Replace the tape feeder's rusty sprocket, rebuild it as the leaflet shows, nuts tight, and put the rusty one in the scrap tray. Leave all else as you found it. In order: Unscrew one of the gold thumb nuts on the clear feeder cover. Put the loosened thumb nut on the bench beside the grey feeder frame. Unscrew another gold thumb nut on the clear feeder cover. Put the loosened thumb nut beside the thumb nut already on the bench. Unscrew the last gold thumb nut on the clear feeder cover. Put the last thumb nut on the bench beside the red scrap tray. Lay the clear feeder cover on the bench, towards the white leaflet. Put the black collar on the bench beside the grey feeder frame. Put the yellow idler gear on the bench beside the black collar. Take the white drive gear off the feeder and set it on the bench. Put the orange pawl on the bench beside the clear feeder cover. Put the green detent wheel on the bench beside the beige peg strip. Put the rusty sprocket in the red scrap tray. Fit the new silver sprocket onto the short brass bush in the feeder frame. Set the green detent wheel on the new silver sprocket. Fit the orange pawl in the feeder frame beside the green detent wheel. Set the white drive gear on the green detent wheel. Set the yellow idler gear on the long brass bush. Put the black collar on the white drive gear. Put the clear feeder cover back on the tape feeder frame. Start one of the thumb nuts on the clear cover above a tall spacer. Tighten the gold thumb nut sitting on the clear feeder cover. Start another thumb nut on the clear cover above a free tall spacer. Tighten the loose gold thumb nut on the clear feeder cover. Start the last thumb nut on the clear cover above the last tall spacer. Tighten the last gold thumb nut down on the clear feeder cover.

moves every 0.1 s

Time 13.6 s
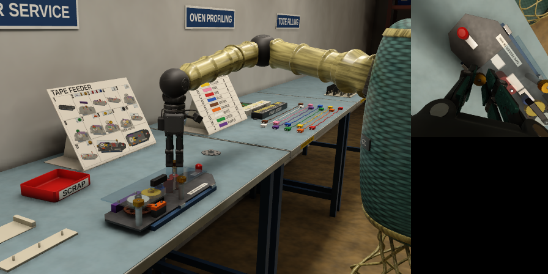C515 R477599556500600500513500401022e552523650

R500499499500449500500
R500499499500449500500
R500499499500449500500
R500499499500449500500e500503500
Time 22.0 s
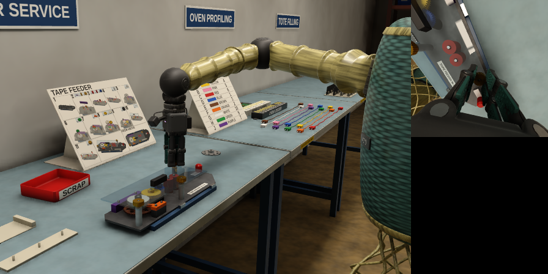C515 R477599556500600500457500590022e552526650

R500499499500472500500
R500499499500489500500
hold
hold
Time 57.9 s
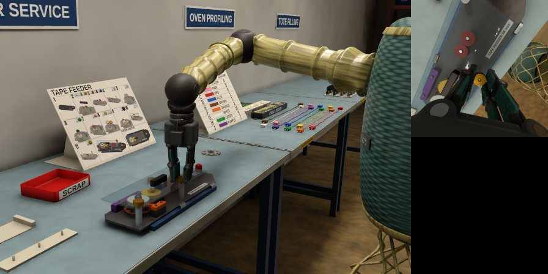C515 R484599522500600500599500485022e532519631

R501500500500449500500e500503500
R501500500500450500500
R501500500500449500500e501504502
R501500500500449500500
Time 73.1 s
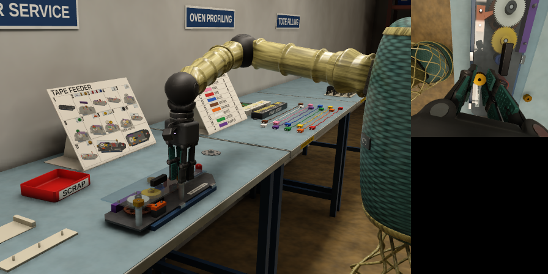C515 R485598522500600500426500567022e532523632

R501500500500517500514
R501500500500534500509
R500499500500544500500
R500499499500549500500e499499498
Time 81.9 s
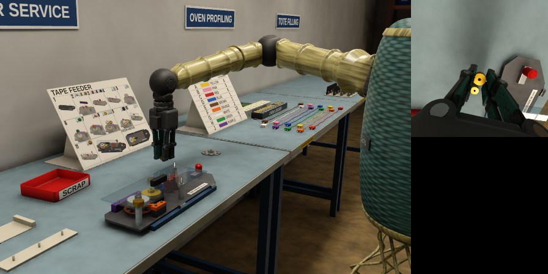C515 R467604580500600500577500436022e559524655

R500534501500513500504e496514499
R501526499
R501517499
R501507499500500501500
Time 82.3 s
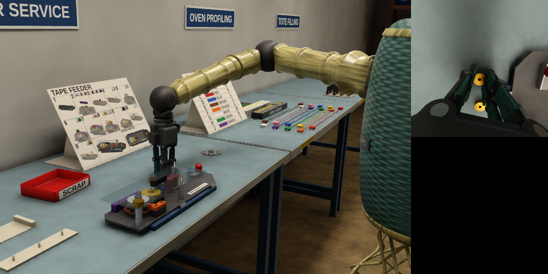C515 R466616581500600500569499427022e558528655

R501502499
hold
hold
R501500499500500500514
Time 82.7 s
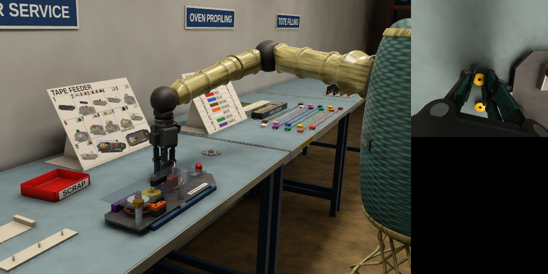C515 R467616581500600500568500427022e558528655

R500499499500500500510
R500499499
R500497499
R501493499
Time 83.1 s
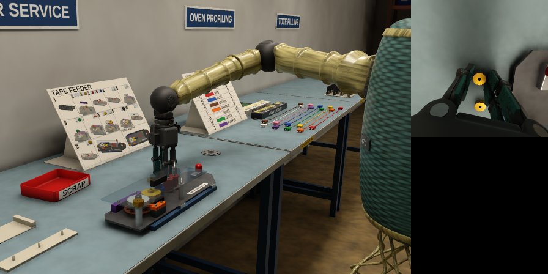C515 R466615581500600500568500427032e558528655

R500487499
R500478500
R500471499500503500500
R499465493500512500500
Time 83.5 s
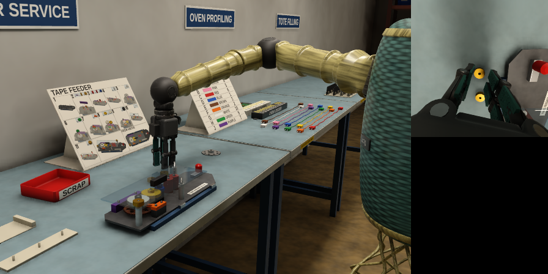C515 R467607581499600499567500426032e560525655

R498461486501522499500e495487496
R497468473500527499500
R496478461500528500500
R496488454500529500500
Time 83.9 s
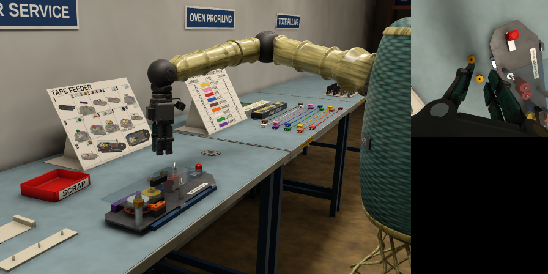C515 R466593570500600500535500406032e554519651

R496495450500530500500
R495498448500530500500e468494475
R495497448500531500500e468494473
R495498448500531500500e468491470
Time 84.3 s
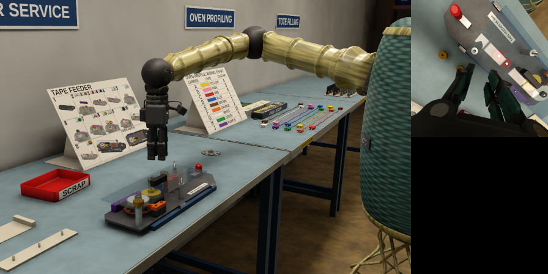C515 R465591547500600500489500401032e541515640

R496498448500531500500e469492469
R495497447500531500500e470493468
R495497447500531501500e471492466
R495498448500531501500e473492466
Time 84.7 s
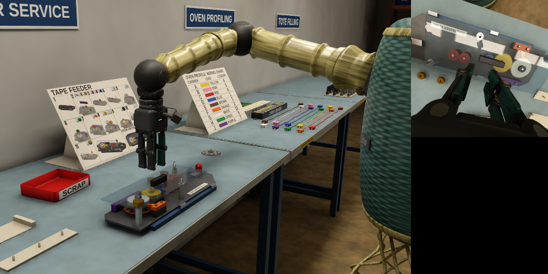C515 R464591524500600501445501416032e528512624

R496497448499531500500
R496497448499531500500
R495498449500530500500
R495498449500530501500
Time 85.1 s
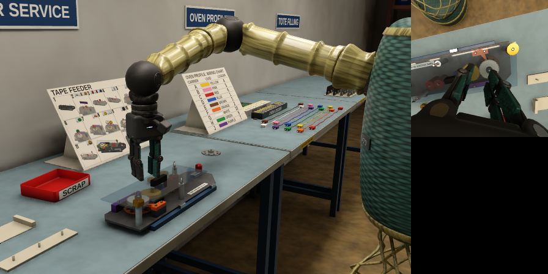C515 R463590501501600501413501451032e517508606

R495498451500529501500e480495461
R497498460500524500500e484500468
R498501471499518500500e489500476
R499505483499513501500
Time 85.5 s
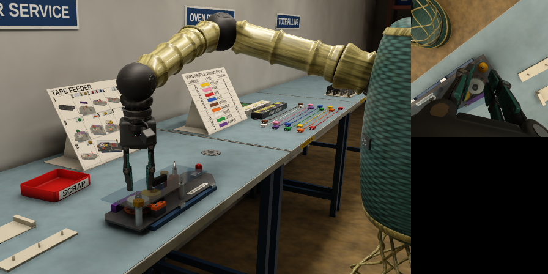C515 R462589484501600501401501485032e511506591

R499508491500509501500
R499506496500505500500
R500502499
hold
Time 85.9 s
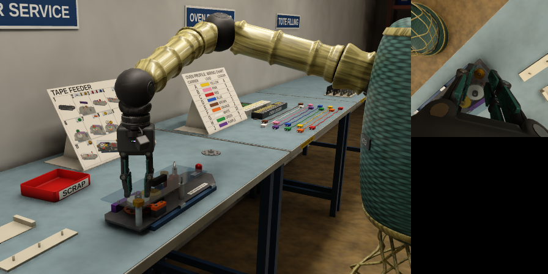C515 R462592481500600501400500494032e510507589

hold
hold
hold
R500503499
R501507500
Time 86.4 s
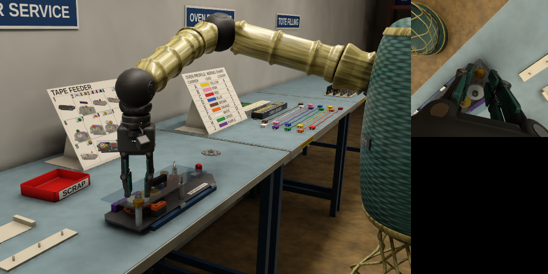C515 R462592481500600500400500494032e510507589

R501512500
R500514500
R500513499
R501509499
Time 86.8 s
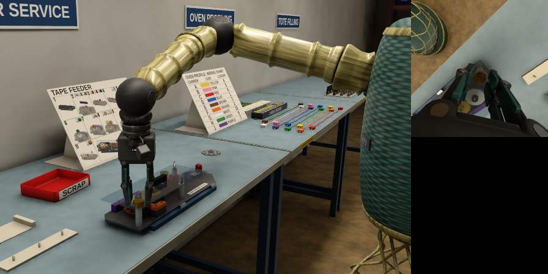C515 R462598481500600500400500494032e509509588

R501504500
hold
R500500500
hold
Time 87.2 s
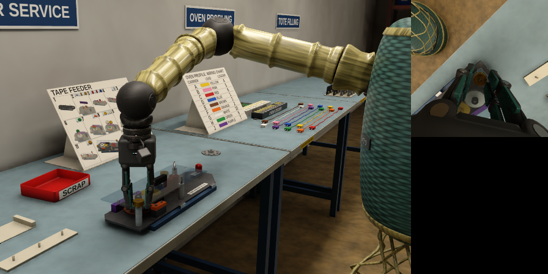C515 R462599481500600500400500494032e509510588

R500500500500497500478
R500499500500484500500
R500499500500468500500
R501500499500457500500e500510505
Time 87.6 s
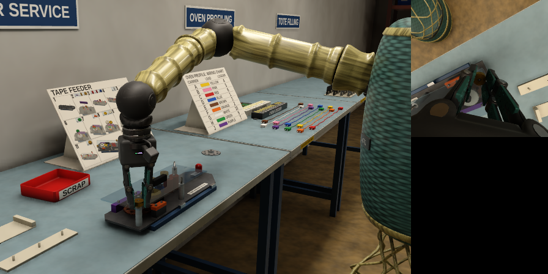C515 R462599481500600500408500462022e509511588

R501500499500451500500
R501500500500449499500
R501500500500449499500
R501500500500449499500e500511505
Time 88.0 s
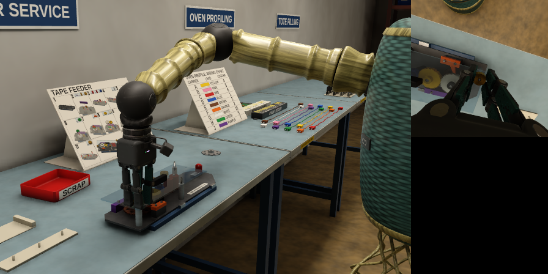C515 R462599481499600500460500408022e508514590

R501500500500449499500
R501500500500449499500
R501500500500449500500
R501500500500450500500
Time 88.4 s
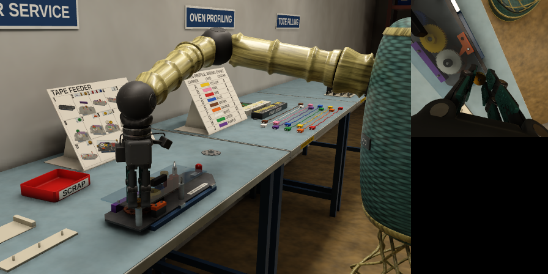C515 R462599481499600500536500407022e508517591

R501500500500450499500e500509503
R501500500500449499500
R501500500500449500500
R501500500500449500500
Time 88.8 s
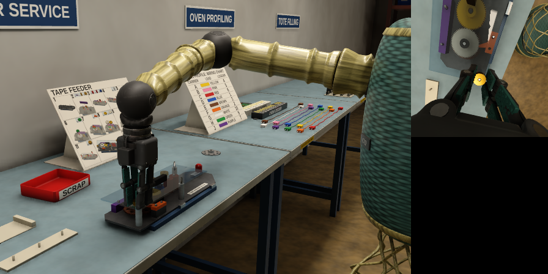C515 R462599481500600500591500458022e508520591

R501500500500449499500e500509503
R501500500500449499500
R501499500500449500500
R501500500500449500500
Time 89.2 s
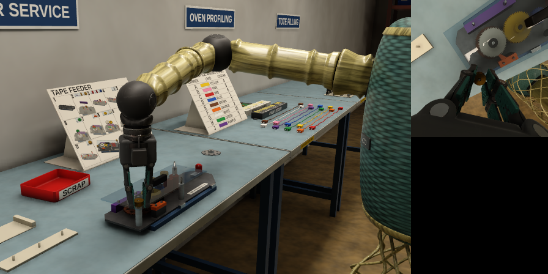C515 R462599481500600500594500534022e508523592

R500499500500449500500e500505501
R500499500500449500500
R500499500501450500500
R500499500501449500500e499505499
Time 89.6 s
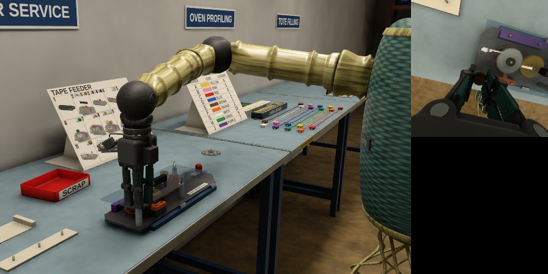C515 R462599481500600500543500590022e508524592

R500499500500449500500
R500499500500449500500
R500499500501449500500
R500499500501449500500e500505501
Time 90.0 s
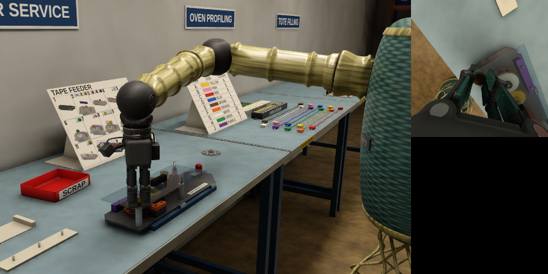C515 R462599481500600500467500595022e508526592

R500499499500453500500
R500499499500459500500
R500499499500472500500
hold
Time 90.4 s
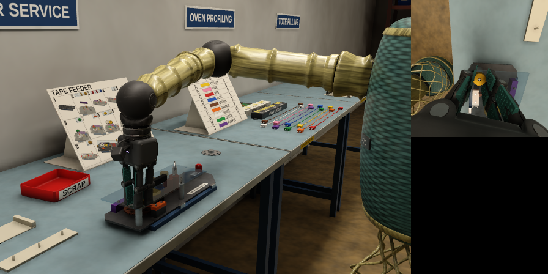C515 R462599481500600500425500566022e508527593

R501500499500498500500
hold
R501500500500501500514
R501500499500512500509
R500500500500528500500
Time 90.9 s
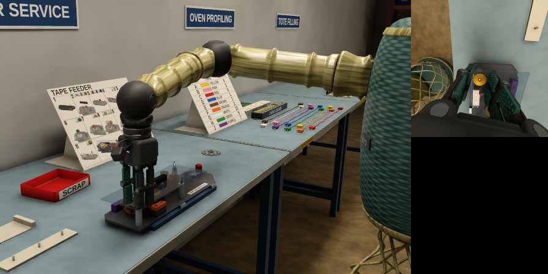C515 R462599481500600500430500571031e508527593

R500499500500540500500e500500500
R500500500500547500500
R500500500500550500500
R500500500500551500500
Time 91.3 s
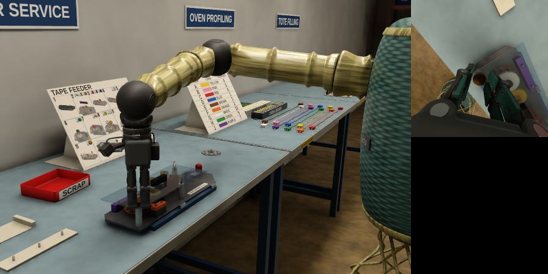C515 R462599481500600500490500600031e508526592

R501500499500551500500e500499500
R500499499500551500500
R500499500500551500500
R500500500500550500500
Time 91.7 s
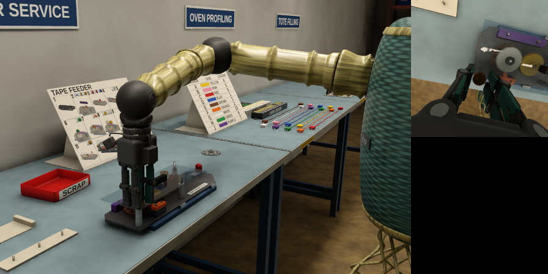C515 R462599481500600500563500578031e508524592

R500500500500550500500
R500500500500551500500e500497499
R501499500500551500500
R501500499500551500500
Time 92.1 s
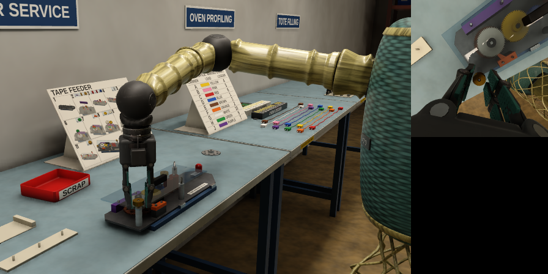C515 R462599481500600500599500512031e508522592

R500499499500551500500e500496499
R500500500500551500500
R500500501500551500500
R500500500500551500500e500495498
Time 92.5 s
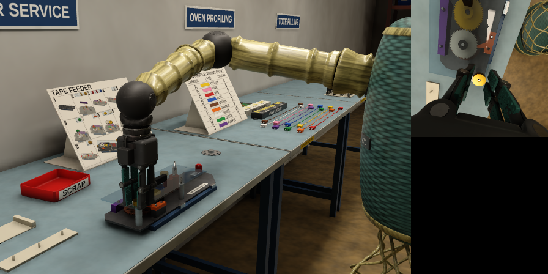C515 R462599481500600500579500439031e508520591

R500499499500551500500
R500500500500550500500
R500499500500551501500e500494498
R501499500501551500500
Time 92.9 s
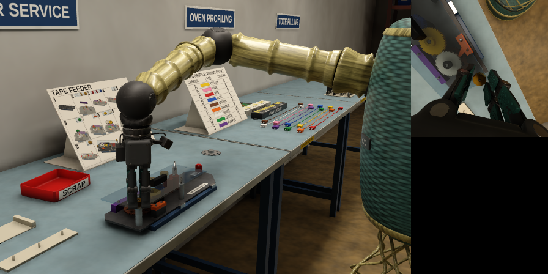C515 R462599481500600500513500401031e508517591

R500499500500551500500
R500500500500551500500e500495498
R501500500500550500500
R500500500500550500500
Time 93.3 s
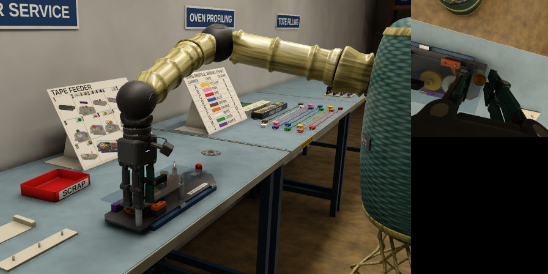C515 R462599481500600500440500420031e508514590

R500499499500551500500
R500499499500549500500e500494497
R500500500500544500500
R500500500500532500500
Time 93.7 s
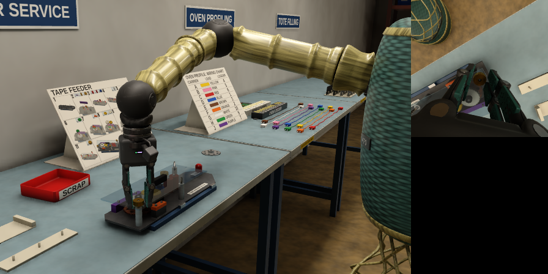C515 R462599481500600500402500480031e509511589

R501500499500515500500
R501500499501504500500
hold
R499500500500500500500
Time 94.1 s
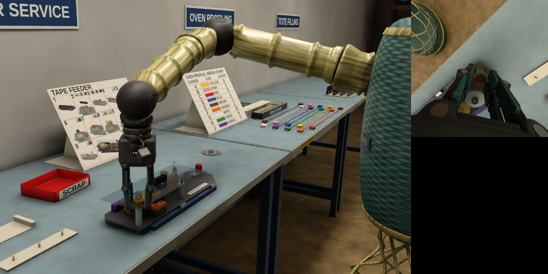C515 R462599481500600500400500494031e509510588

R500500500
R500499500500498500486
R500499500500485500500
R500500500500469500500
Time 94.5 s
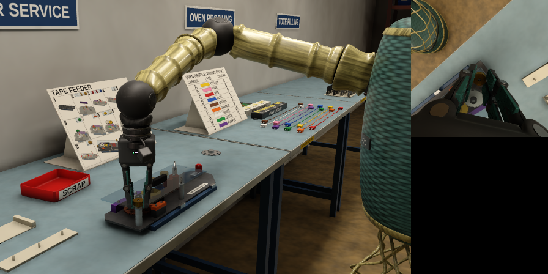C515 R462598481500600500401500485022e509510588

R501500500500458500500e500510505
R501500500500452500500
R501500500500450500492
R501500500500449500500
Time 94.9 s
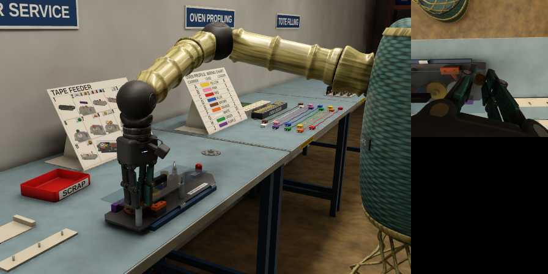C515 R462598481500600500434500425022e508514589

R501500500500449499500e499510502
R501500500500449499500
R501500500500449499500
R501500500500449500500
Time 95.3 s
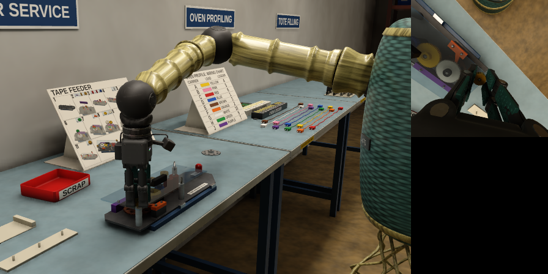C515 R462598481500600500506500400022e508517590

R501500500500449500500e500510504
R501500500500449499500
R501500500500450499500
R501500500500449500500
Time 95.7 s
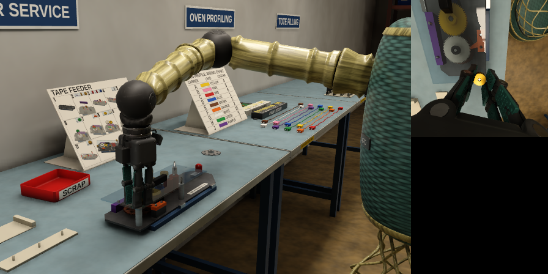C515 R462598481500600500574500432022e508520591

R501500500500449500500e500507502
R501500500500449500500
R501500500500449499500
R501500500500449499500e499507500
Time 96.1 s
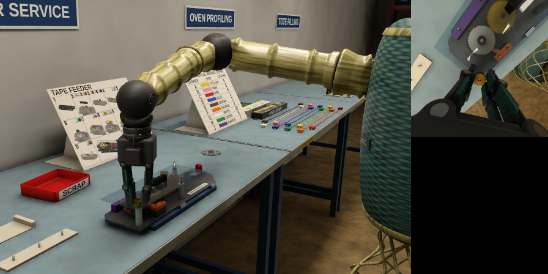C515 R462598481500600500600500504022e508522592

R501500500500449500500
R501500500500449500500
R501500500500450500500e500505501
R501500500500449500500
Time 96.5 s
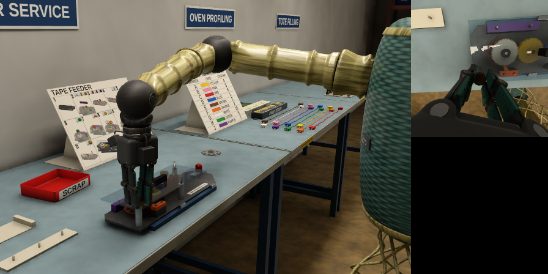C515 R462598481500600500569500573022e508524592

R501500500501449500500
R501500500501449500500e499505499
R501500500500449500500
R501500500500449499500
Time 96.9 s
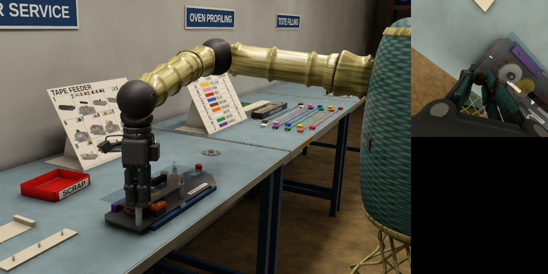C515 R462598481499600500498500600022e508526593

R501500500500449499500e500505501
R501500500500453500500
R501500500500458500500
R501500500501471500500
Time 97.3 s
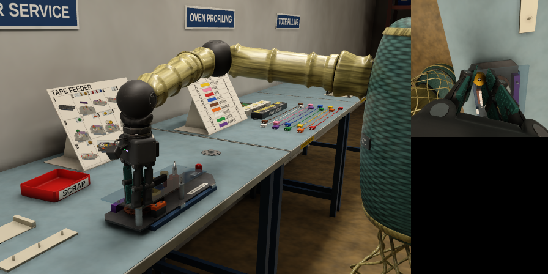C515 R462598481500600500433500574022e508527593

R501500500501487500500
hold
hold
R501500500500517500515
